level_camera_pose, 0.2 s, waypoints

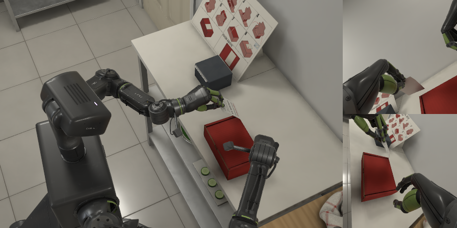R 254 1253 762, 1 100 4, 32 -4 95, 25, tips 15 27 124, 24 67 125, 6 67 125, -9 40 66, -21 39 60. L 145 1225 969, 78 57 26, -54 83 -18, 0, tips 15 -39 124, 24 -49 125, 6 -51 125, -10 -43 56, -22 -41 51. Base. Camera 2244, -2 80 60, 100 2 0
R564813440501600504532496595025t500500500i500500500m500500500r500500500l500500500 L536806492578557526446583482000t500500500i500500500m500500500r500500500l500500500 B500500500

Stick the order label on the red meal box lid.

R564813441501600504532496595026m500500501 L536809482583546530457589484000t502488496i498505498m500505497
